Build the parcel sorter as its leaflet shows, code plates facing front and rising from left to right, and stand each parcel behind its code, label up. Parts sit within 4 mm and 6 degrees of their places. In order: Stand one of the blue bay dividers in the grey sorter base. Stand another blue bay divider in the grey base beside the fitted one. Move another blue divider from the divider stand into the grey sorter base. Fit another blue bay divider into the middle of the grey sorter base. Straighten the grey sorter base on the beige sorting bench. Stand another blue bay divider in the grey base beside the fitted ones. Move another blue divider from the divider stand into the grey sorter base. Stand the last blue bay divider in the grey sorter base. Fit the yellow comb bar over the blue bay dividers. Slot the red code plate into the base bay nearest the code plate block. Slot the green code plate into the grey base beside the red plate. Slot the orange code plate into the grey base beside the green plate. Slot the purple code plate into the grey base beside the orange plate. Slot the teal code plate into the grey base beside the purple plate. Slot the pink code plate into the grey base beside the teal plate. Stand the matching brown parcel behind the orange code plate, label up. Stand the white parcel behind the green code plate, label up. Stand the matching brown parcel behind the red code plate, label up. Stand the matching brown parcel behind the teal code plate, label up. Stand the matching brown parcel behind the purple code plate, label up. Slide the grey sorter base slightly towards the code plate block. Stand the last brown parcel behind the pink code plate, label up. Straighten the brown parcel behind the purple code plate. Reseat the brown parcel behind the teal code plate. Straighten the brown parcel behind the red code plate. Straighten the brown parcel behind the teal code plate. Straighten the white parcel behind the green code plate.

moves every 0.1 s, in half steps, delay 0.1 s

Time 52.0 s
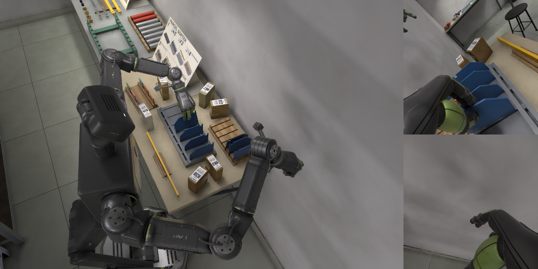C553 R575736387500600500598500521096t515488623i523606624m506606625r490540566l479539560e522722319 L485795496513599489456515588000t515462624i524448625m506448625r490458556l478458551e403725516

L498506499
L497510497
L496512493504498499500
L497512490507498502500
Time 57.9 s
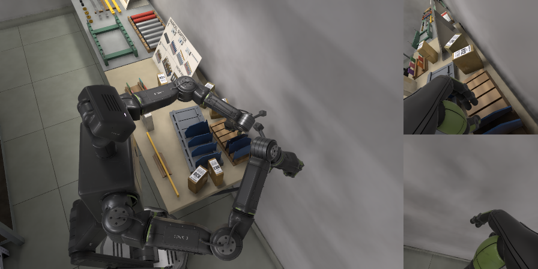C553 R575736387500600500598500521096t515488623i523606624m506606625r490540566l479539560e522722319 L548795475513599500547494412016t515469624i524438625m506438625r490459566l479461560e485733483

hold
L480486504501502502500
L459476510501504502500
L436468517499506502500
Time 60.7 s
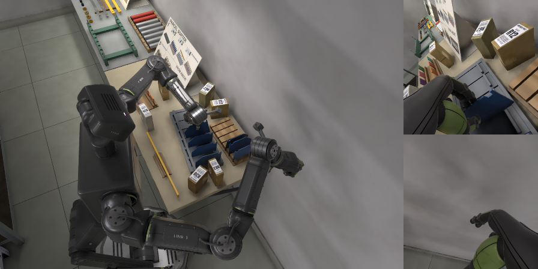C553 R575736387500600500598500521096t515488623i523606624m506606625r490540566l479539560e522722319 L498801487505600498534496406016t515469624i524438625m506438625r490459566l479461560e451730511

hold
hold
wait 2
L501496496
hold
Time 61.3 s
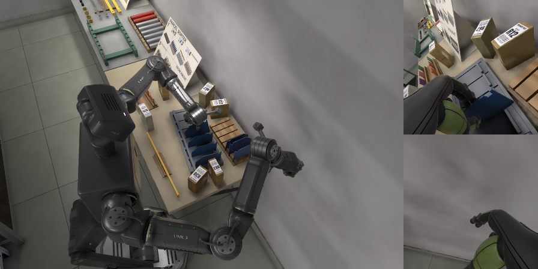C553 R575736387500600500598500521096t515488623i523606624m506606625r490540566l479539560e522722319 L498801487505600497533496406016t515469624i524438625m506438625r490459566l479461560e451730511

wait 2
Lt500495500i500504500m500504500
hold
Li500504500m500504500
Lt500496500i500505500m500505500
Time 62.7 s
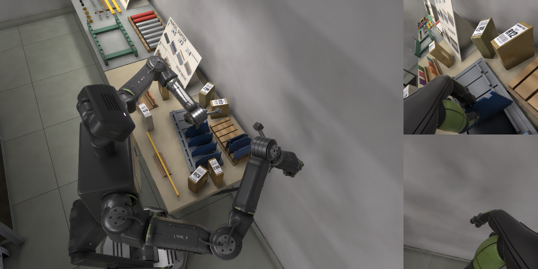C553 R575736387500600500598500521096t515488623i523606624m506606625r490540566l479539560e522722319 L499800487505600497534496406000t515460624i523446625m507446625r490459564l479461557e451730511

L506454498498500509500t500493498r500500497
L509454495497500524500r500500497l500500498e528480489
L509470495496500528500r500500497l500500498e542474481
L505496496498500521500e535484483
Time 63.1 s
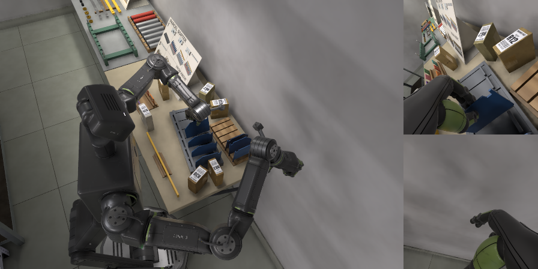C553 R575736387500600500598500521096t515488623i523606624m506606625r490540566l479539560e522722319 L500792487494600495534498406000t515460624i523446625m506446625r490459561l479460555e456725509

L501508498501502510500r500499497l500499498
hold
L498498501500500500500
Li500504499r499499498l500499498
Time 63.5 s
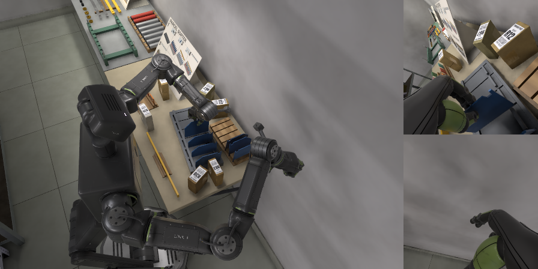C553 R575736387500600500598500521096t515488623i523606624m506606625r490540566l479539560e522722319 L500793487486599495533500406000t515460624i523446625m506446625r490459558l479459552e458725508

hold
L496496495503500497500e504492499
L493496492510502491500e510484497
L490494488515502487500e507484494
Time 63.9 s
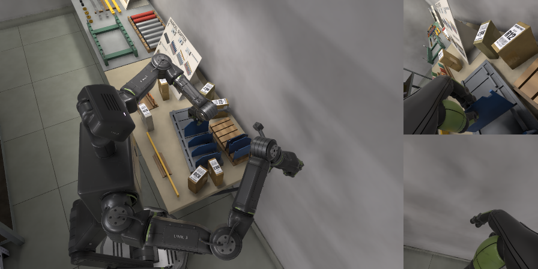C553 R575736387500600500598500521096t515488623i523606624m506606625r490540566l479539560e522722319 L500793486488599497533501406000t515460624i524446625m506446625r490458556l478458551e458723508

L487492485516502485500e509492495
L485494486516502485500
L488494489513502488500
L494496493508502493500
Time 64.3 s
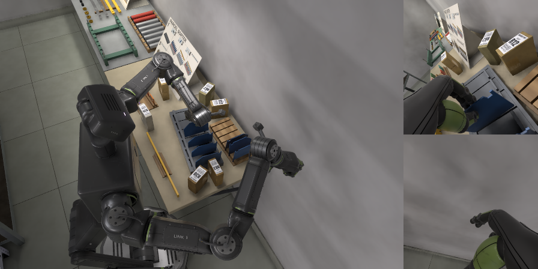C553 R575736387500600500598500521096t515488623i523606624m506606625r490540566l479539560e522722319 L498792484500599510532510406000t515460624i524446625m506446625r490458556l478458551e460722507

L497496497
L497498497502500499500
hold
L498498499
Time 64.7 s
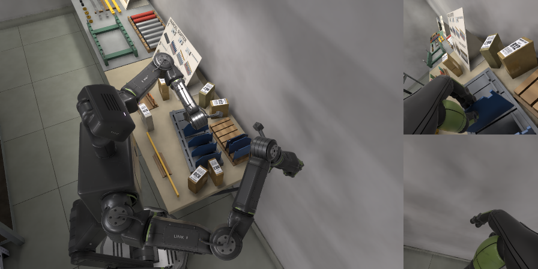C553 R575736387500600500598500521096t515488623i523606624m506606625r490540566l479539560e522722319 L498792484502599512532511406000t515460624i524446625m506446625r490458556l478458551e460723507

hold
hold
L498498499
hold
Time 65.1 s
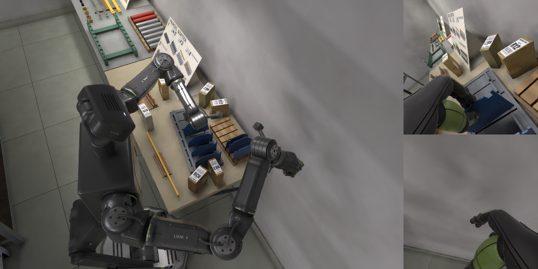C553 R575736387500600500598500521096t515488623i523606624m506606625r490540566l479539560e522722319 L497792484501599512532511406000t515460624i524446625m506446625r490458556l478458551e460723507

L498498499
hold
hold
L500502500
L501506502
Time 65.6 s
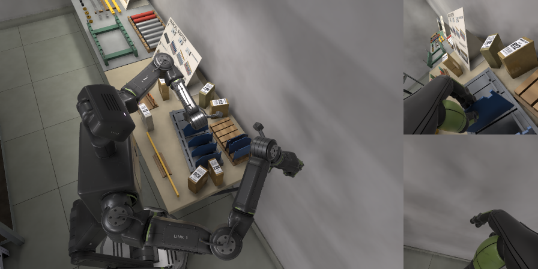C553 R575736387500600500598500521096t515488623i523606624m506606625r490540566l479539560e522722319 L497793484501599512532511406000t515460624i524446625m506446625r490458556l478458551e460723507

L501508502
L500506500
L499502498
hold
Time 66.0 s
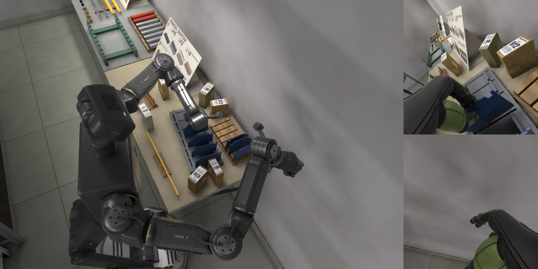C553 R575736387500600500598500521096t515488623i523606624m506606625r490540566l479539560e522722319 L498795485501599512532511406000t515460624i524446625m506446625r490458556l478458551e460724507

hold
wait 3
L499498496
hold
hold
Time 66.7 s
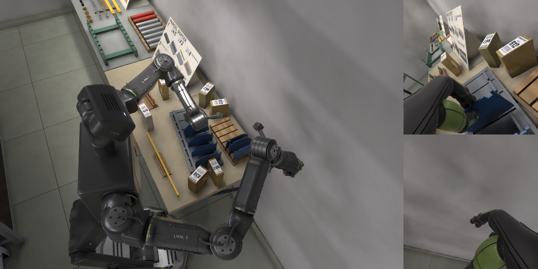C553 R575736387500600500598500521096t515488623i523606624m506606625r490540566l479539560e522722319 L498795485501599512532511406000t515460624i524446625m506446625r490458556l478458551e460724507

hold
L498500499
L498502499
L498508499
L498510499
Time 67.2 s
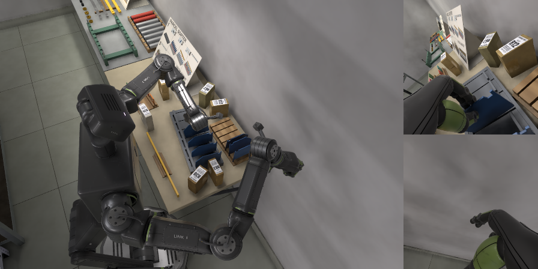C553 R575736387500600500598500521096t515488623i523606624m506606625r490540566l479539560e522722319 L498796485501599512532511406000t515460624i524446625m506446625r490458556l478458551e460724507

L494512502496498499500
L491512505491498498500
L496516507491498505500
L505520509491498511500
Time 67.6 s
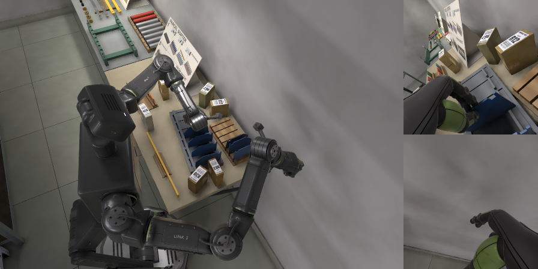C553 R575736387500600500598500521096t515488623i523606624m506606625r490540566l479539560e522722319 L497800486500600507533507406000t515460624i524446625m506446625r490458556l478458551e458726508

L515522508491498517500
L516522506493500519500
L511512501
L502502499499500502500
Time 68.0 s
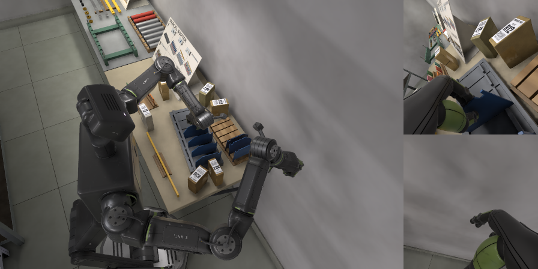C553 R575736387500600500598500521096t515488623i523606624m506606625r490540566l479539560e522722319 L500804487489599502533505406000t515460624i524446625m506446625r490458556l478458551e461727506

Li499504498m500503499r500499500
hold
hold
hold
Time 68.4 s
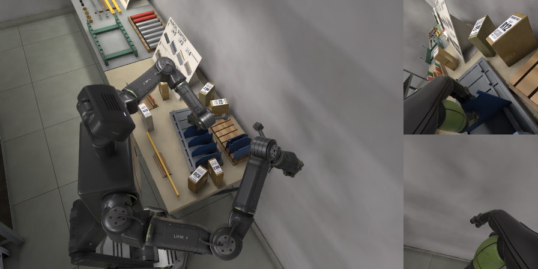C553 R575736387500600500598500521096t515488623i523606624m506606625r490540566l479539560e522722319 L500804487489599501533505406000t515460624i524446625m506446625r490457556l478458551e461727506

L499486498
L498476499
L498474499e497486503
L499476498e502486499
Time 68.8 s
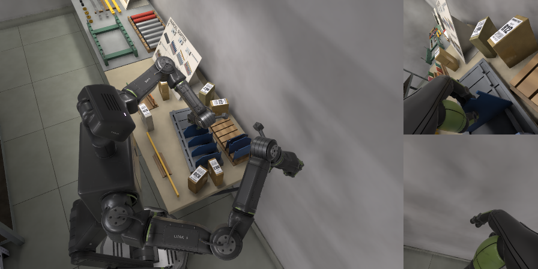C553 R575736387500600500598500521096t515488623i523606624m506606625r490540566l479539560e522722319 L500801487489599501533505406000t515460624i524446625m506446625r490457556l478458551e460725507

Le502492499
L497494497
hold
hold
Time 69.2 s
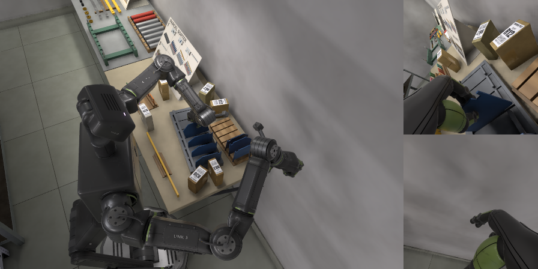C553 R575736387500600500598500521096t515488623i523606624m506606625r490540566l479539560e522722319 L499799487489599501533505406000t515460624i524446625m506446625r490457556l478458551e460724507

L505476488508500506500e530484483
Re501502502 L510458478516500512500e552468465
L509466483513500509500e538474474
hold
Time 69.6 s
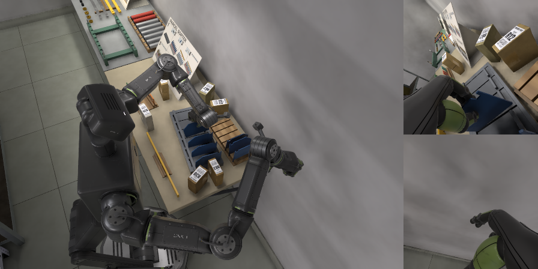C553 R575736387500600500598500521096t515488623i523606624m506606625r490540566l479539560e522722319 L501794485484598508532513406000t515460624i524446625m506446625r490457556l478458551e467720502

hold
hold
hold
hold
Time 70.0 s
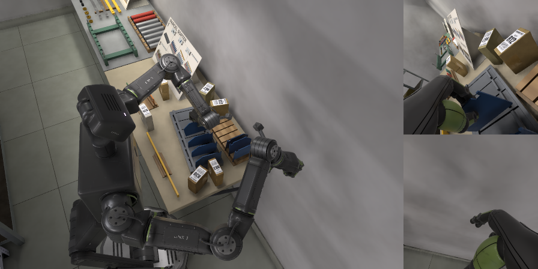C553 R575736387500600500598500521096t515488623i523606624m506606625r490540566l479539560e522722319 L501794485483598509532514406000t515460624i524446625m506446625r490457556l478458551e467720502

hold
hold
L499504498
L498510499
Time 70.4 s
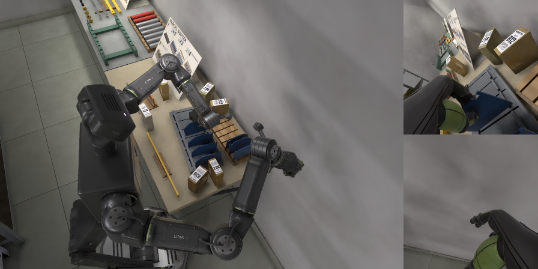C553 R575736387500600500598500521096t515488623i523606624m506606625r490540566l479539560e522722319 L501794485483598509532514406000t515460624i524446625m506446625r490457556l478458551e467720502

L498512499
L498510499
hold
hold
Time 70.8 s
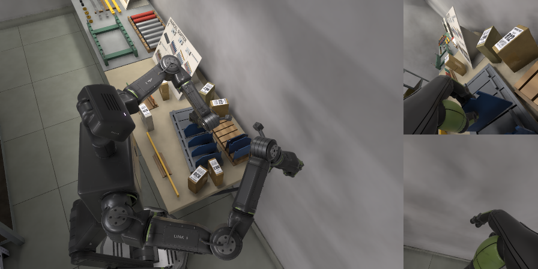C553 R575736387500600500598500521096t515488623i523606624m506606625r490540566l479539560e522722319 L501797485483598509532514406000t515460624i524446625m506446625r490457556l478458551e468721502

L499498498
hold
hold
L498498501
L496498501
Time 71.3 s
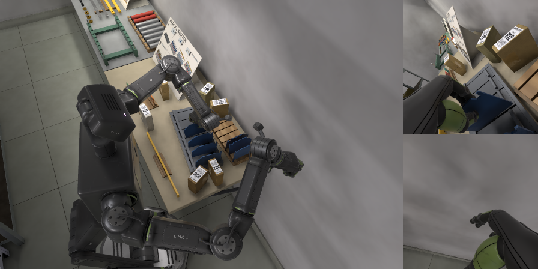C553 R575736387500600500598500521096t515488623i523606624m506606625r490540566l479539560e522722319 L501797485483598509532514406000t515460624i524446625m506446625r490457556l478458551e468721502

L496500501
hold
L498500499
hold
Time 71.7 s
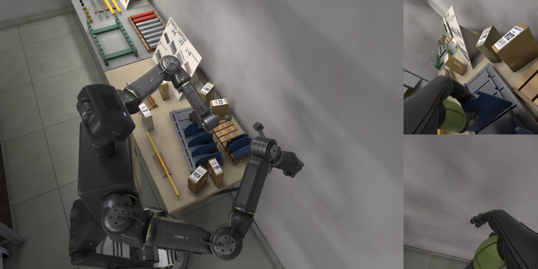C553 R575736387500600500598500521096t515488623i523606624m506606625r490540566l479539560e522722319 L501797485483598509532514406000t515460624i524446625m506446625r490457556l478458551e468722502

Lm500504498
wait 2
L498498499
L498502499
L498508499
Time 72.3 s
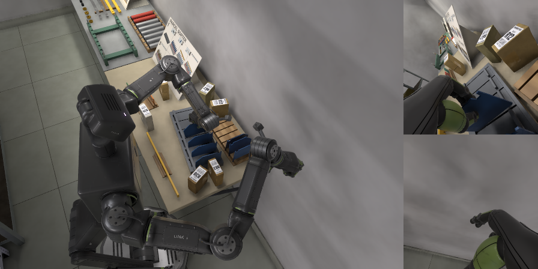C553 R575736387500600500598500521096t515488623i523606624m506606625r490540566l479539560e522722319 L500798485483598509532514406000t515460624i524446625m506446625r490457556l478458551e468722502

L498510499
L492512502496498499500
L492514507492496500500
L497516509489496505500
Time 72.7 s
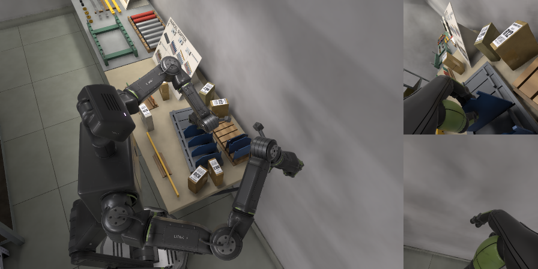C553 R575736387500600500598500521096t515488623i523606624m506606625r490540566l479539560e522722319 L500801486483598507533512406000t515460624i524446625m506446625r490457556l478458551e466724503

L505522509489496512500
L511524507491498517500
L514524504493500517500
L509516502497500509500
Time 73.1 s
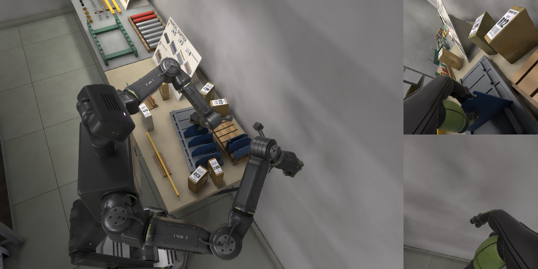C553 R575736387500600500598500521096t515488623i523606624m506606625r490540566l479539560e522722319 L501806487472596498534508406000t513460624i524447625m506446625r490457556l478458551e469726501

hold
Lt504493498i499503499m500504498
hold
L500498500
L500488500
